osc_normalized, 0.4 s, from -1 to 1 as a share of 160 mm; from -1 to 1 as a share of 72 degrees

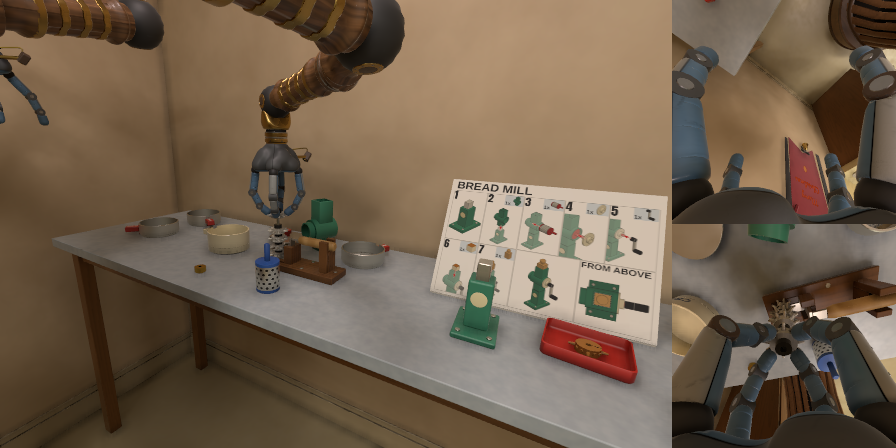R 712 85 163, 0 0 -100, -81 -59 0, 34, tips 0 -27 177, 27 -1 177, 0 27 178, -27 -1 177. L 279 678 389, 0 0 -100, 0 -100 0, 195, tips 0 110 179, 110 0 179, 0 -110 179, -110 0 179. Camera 77 -555 365, 79 55 -26, 58 -82 3

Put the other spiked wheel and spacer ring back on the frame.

[-0.003, -0.016, -0.010, 0.000, 0.000, 0.000, 0.80, 0.000, 0.000, 0.000, 0.000, 0.000, 0.000, 0.000, 0.000, 0.000, 0.000, 0.000, 0.000, 0.000, 0.000, 0.000, 0.000, 0.000, 0.000, -1.00, 0.000, 0.000, 0.000, 0.000, 0.000, 0.000, 0.000, 0.000, 0.000, 0.000, 0.000, 0.000]
